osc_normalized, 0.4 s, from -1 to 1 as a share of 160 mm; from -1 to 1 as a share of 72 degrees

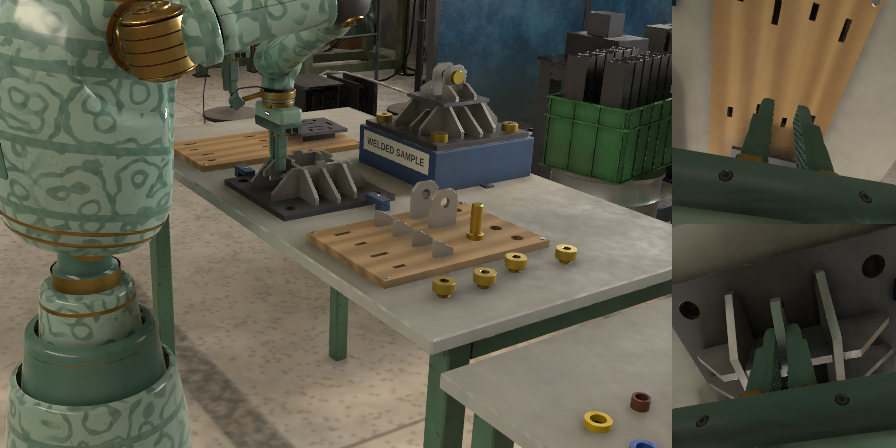R 398 -14 891, 0 0 -100, 0 100 0, 8. L 457 328 981, 0 0 -100, 0 100 0, 20. Base. Camera -385 -1453 1376, 51 79 -35, 85 -53 2

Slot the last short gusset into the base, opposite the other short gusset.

[0.002, -0.001, -0.105, 0.000, 0.000, 0.000, 1.00, 0.000, 0.000, 0.000, 0.000, 0.000, 0.000, 0.64, 0.000, 0.000, 0.000]
